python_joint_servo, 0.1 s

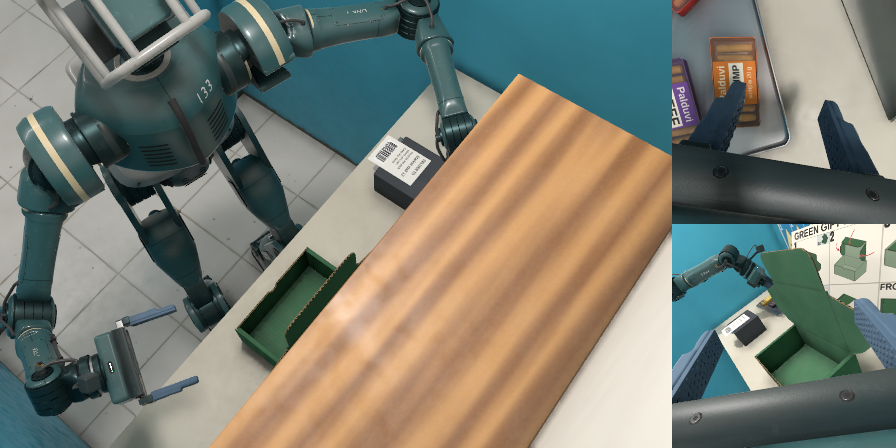R joints 28 40 3 102 -63 76 -35, 471 -212 281, 24 97 -7, 94 -25 -23, 110. L joints 68 73 -69 101 -106 66 21, 524 389 103, 45 -6 -89, -14 -99 0, 61. Torso joints 342. Base. Camera 924 -143 1362, -40 21 -89, 58 82 -6
right.servo_j([0.491, 0.700, 0.052, 1.784, -1.091, 1.332, -0.606])
right.gripper.move(0.110)
left.servo_j([1.192, 1.275, -1.203, 1.766, -1.842, 1.150, 0.366])
left.gripper.move(0.061)
torso.move(0.342)
base.move(0.000, 0.000, 0.000)

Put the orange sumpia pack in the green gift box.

left.servo_j([1.193, 1.239, -1.200, 1.653, -1.875, 1.180, 0.439])
